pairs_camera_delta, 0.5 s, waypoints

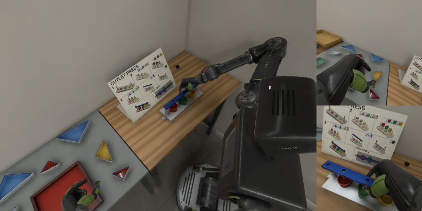R 157 -79 1007, -26 77 59, -68 -58 46, 12, tips 18 28 124, 17 65 126, 6 45 63, -10 43 55, -22 42 51. L -225 258 526, 15 -25 96, 99 9 -13, 18, tips 15 -24 124, 15 -70 126, 7 -44 74, -10 -40 66, -21 -39 59. Base. Camera 886, -6 -58 -81

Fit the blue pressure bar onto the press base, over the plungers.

R: position x=+1 y=+6 z=+7 rotation rx=+1.0 ry=+0.8 rz=-0.6 grip=-12 thumb thumb_x=+1 thumb_y=+21 thumb_z=-6 index index_x=+2 index_y=-24 index_z=-9 middle middle_x=+0 middle_y=+0 middle_z=+0 ring ring_x=+0 ring_y=+0 ring_z=+0 little little_x=+1 little_y=+0 little_z=+1 | L: position x=+0 y=+0 z=+0 rotation rx=+0.1 ry=+0.0 rz=+0.0 grip=-1 thumb thumb_x=+0 thumb_y=-1 thumb_z=+0 index index_x=+1 index_y=+0 index_z=+0 middle middle_x=+0 middle_y=+0 middle_z=+0 ring ring_x=+0 ring_y=+0 ring_z=+0 little little_x=-1 little_y=+0 little_z=+0 | base forward=+0 left=+0 turn_left=+0.0
